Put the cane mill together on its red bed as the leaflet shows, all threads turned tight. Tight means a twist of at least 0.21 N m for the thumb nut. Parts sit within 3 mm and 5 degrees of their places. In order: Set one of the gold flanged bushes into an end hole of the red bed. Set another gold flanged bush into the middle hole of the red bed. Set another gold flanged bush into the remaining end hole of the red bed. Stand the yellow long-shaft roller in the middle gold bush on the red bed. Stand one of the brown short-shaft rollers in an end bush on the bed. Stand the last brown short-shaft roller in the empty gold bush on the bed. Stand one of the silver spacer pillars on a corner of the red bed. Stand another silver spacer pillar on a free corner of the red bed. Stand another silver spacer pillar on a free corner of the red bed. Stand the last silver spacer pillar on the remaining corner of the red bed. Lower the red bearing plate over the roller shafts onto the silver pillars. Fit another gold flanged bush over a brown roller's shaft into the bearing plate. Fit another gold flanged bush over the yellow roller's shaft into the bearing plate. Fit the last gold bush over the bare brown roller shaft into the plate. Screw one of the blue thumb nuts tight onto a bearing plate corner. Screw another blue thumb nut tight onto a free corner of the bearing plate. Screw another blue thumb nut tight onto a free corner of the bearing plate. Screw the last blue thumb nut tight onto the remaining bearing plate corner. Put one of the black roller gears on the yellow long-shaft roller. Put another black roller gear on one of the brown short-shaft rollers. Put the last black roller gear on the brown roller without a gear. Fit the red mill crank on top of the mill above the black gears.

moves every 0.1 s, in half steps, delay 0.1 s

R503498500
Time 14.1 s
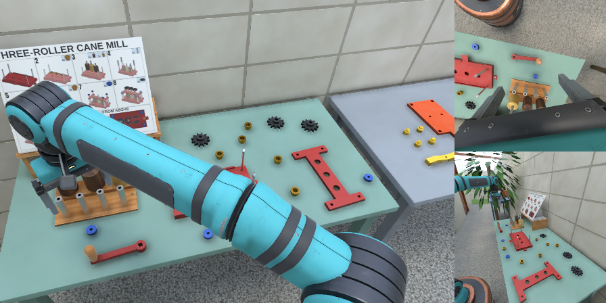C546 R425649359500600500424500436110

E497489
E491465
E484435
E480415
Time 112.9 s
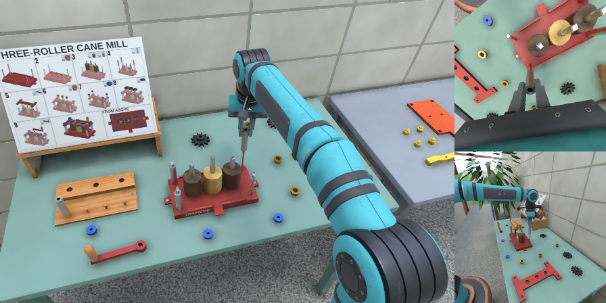C546 R518670435500600499400500500019

R500536498
R500560498
R500572498
R500578496
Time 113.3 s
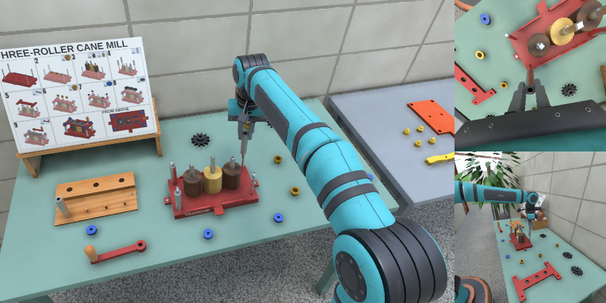C546 R518675435500600499400500500019

R500580496
R500574496
R500564498
R500546498
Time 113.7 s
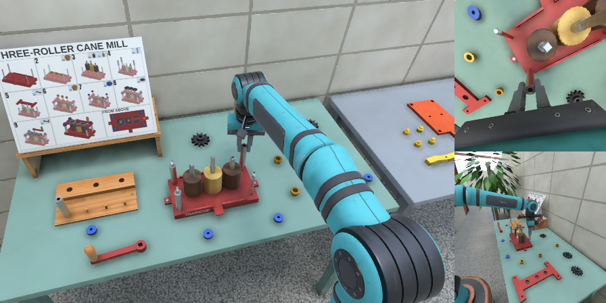C546 R518689435500600500400500500019

R500530498
hold
hold
hold
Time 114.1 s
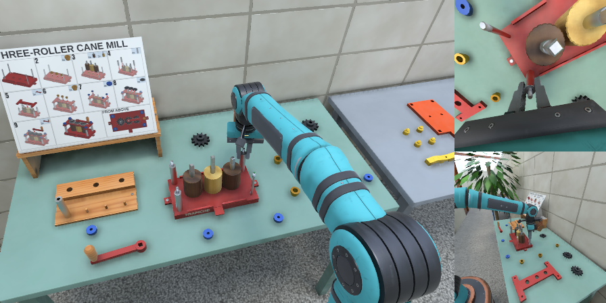C546 R518696435500600499400500500019

hold
R500498498502500500512
hold
hold
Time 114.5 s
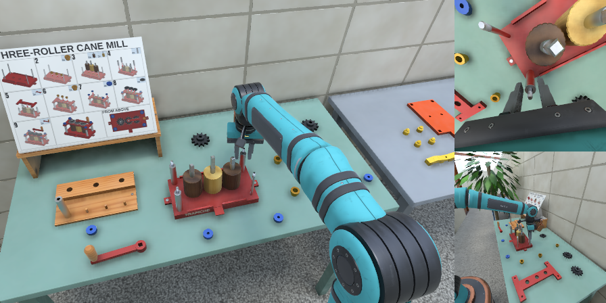C546 R518696435500600500400500500031

hold
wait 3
R500472496
R498446496
R490420494
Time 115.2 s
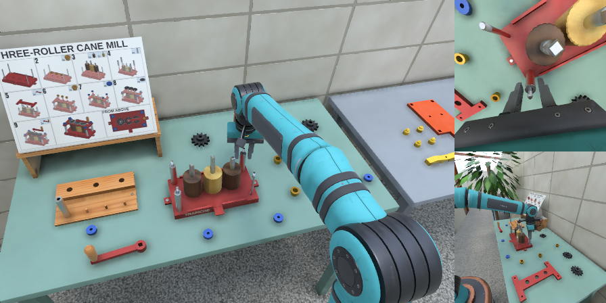C546 R518694435500600500400500500031

R478414490
R452420482
R424432472500500500506
R388448460
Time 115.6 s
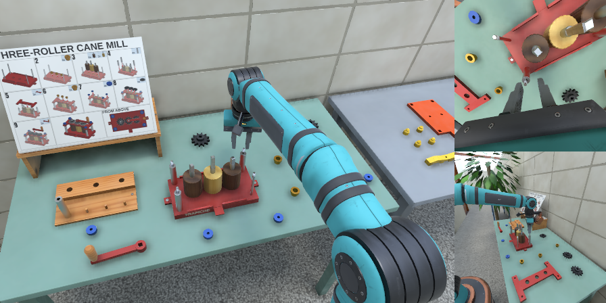C546 R514681433500600500400500500031

R362464450
R344478444
R336490440
R334500440
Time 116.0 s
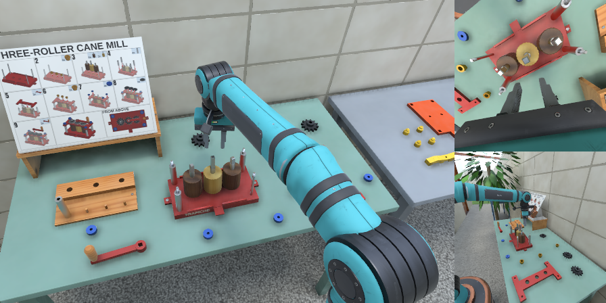C546 R492676426500600501400500500037

R334506438
R334508438
R332508438
R332508440
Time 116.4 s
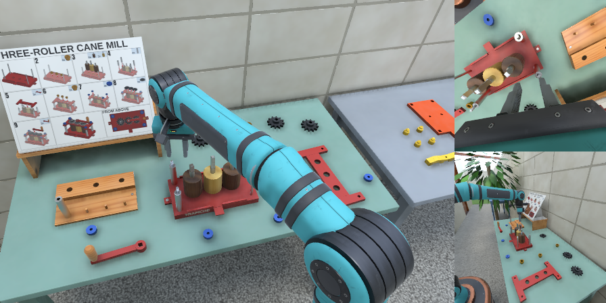C546 R464677416501600501400501500037

R332508440
R332510440
R334510440
R334510440
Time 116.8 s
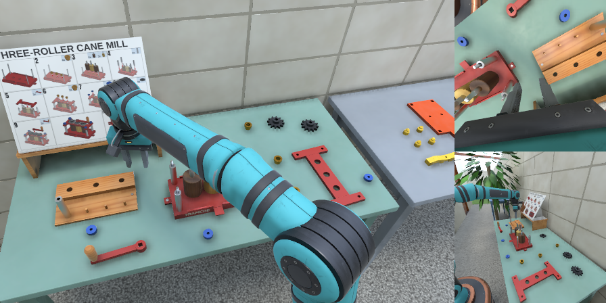C546 R437678407501600501400501500037

R334512440
R334516440
R336522442
R346530446
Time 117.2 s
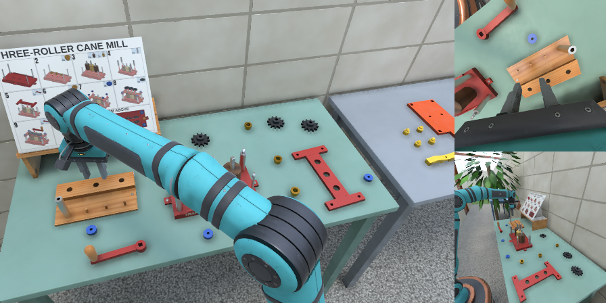C546 R410680397501600501400501500037

R364540452
R398548464
R434550476
R466536488
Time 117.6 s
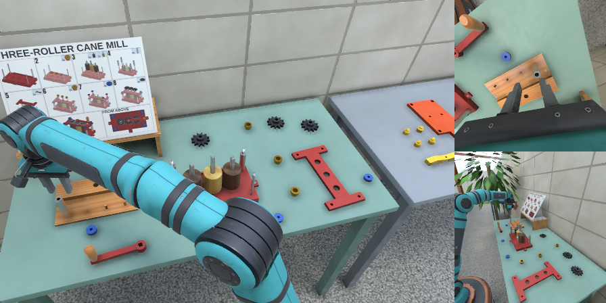C546 R388687389501600501400501500037

hold
hold
hold
hold
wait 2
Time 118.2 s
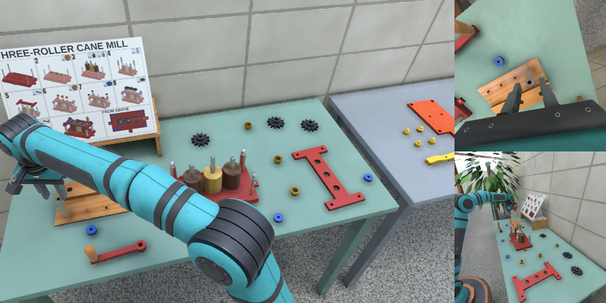C546 R385691388500600500400500500037

R506498502
hold
hold
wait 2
R502508500
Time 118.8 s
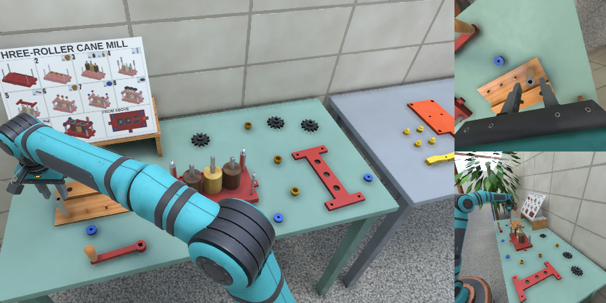C546 R386691389500600500400500500037

R502522500
R502534500
R502538500
R504530500
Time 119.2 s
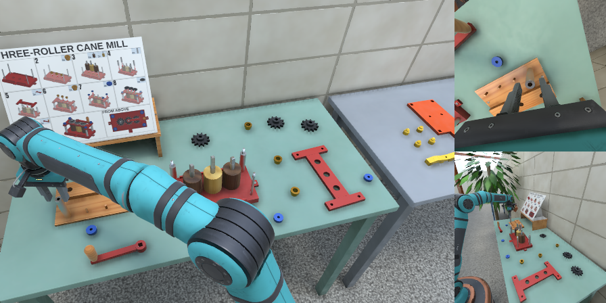C546 R385695389500600500400500500037

R504520500
R502510500
R502504500
hold
